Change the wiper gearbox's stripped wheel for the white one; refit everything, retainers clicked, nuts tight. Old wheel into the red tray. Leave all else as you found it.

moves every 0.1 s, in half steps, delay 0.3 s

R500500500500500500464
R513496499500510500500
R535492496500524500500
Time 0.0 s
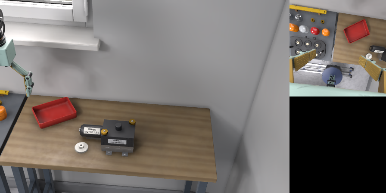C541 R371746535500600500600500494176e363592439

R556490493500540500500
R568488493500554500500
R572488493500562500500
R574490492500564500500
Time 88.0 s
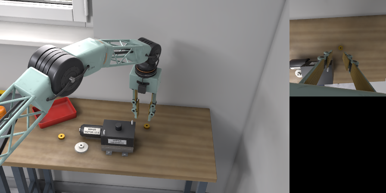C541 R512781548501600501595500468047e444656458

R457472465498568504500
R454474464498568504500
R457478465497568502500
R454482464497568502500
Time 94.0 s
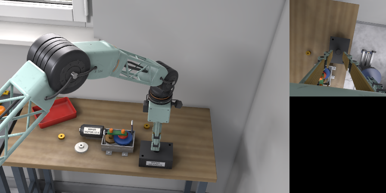C541 R524779508500600500494500400046e453635436

R410480552
R414490547
R425498543
R448508530
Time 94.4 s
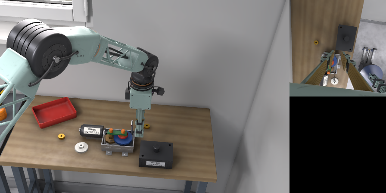C541 R506772518501600500494500400032e442627440

R471516517
R488516507
R497508502
hold
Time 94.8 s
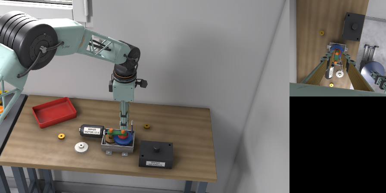C541 R492772526501600499494500400032e432624445

hold
hold
R499520498
R499540498
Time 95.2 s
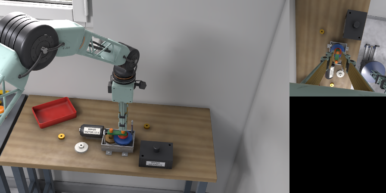C541 R491774526500600500494500400032e432626446

R500546500
R501534502
R500520500
R500508500
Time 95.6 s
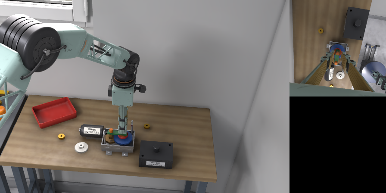C541 R491780526500600500494500400032e433628447

hold
hold
R500500500500500500468
hold
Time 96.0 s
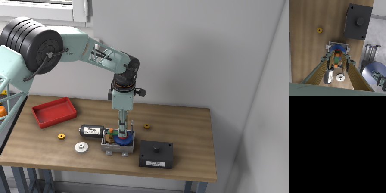C541 R491783526500600500494500400032e434630449

hold
hold
hold
hold
hold
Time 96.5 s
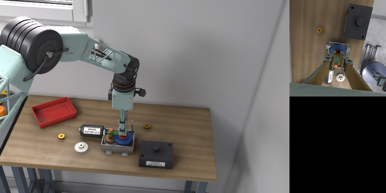C541 R491783526500600500494500400015e434630449

hold
R499490498
R499478498
R499462498
R503450501
R517454506
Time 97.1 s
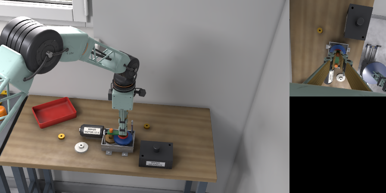C541 R491783526500600500494500400014e434630448

R536450514
R564466523
R585500532
R585544532
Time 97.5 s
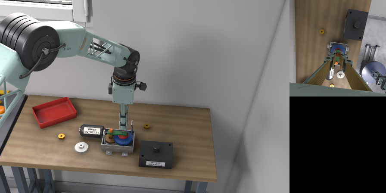C541 R492774527500600500494500400014e433626446

R571572526
R548594519
R526604508
R509594504
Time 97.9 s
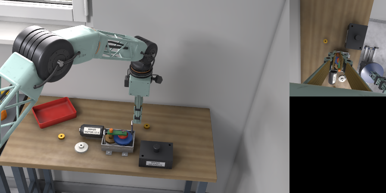C541 R508772533498600498494498400014e442639450

R503578501
R499556498
R499538498
R500518500
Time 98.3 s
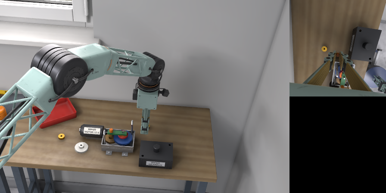C541 R515793535499600499494499400014e449655454

R500508500500500500517
hold
hold
hold
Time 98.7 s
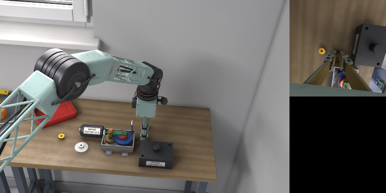C541 R515801535500600500494500400014e450659456

hold
hold
hold
hold
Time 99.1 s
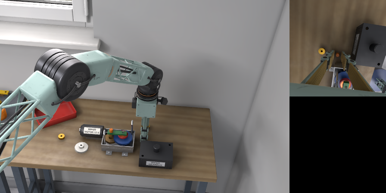C541 R515802535500600500494500400031e450659456

R500480500
R499458498
R495428499500496500500
R490412499500494500500
R479404496500492500500
R465408492500490500500
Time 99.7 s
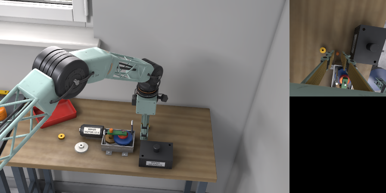C541 R514796535500600500494500400031e449656455

R445420488498488501500
R428434484498488501500
R414460483497488502500
R406486480497488502500
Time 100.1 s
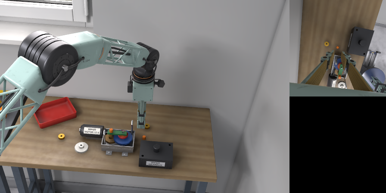C541 R508776534501600501501501400031e443641450

R406516480497488502500
R416538482498490504500
R439554486498494504500
R465556492498496504500
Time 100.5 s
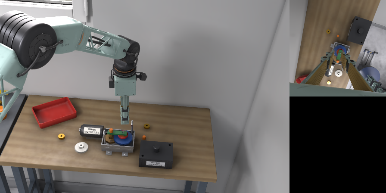C541 R489769530501600501510501401031e431625446

R486548496
R497536499
R499518498
R500506500
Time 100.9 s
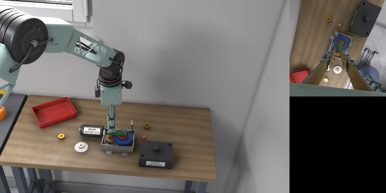C541 R478780527501600500515500401031e426623448

hold
hold
R500500500500500500468
hold
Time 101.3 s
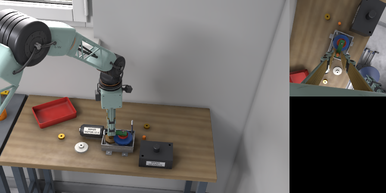C541 R478783527500600500515500401031e427626450

hold
hold
hold
hold
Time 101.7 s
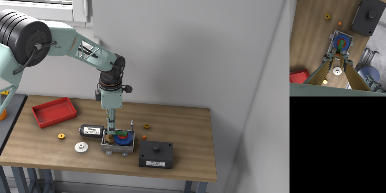C541 R478783527500600500515500401015e427626450

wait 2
R499490498
R499480498
R498468501
R499468505
R492478526500500500500
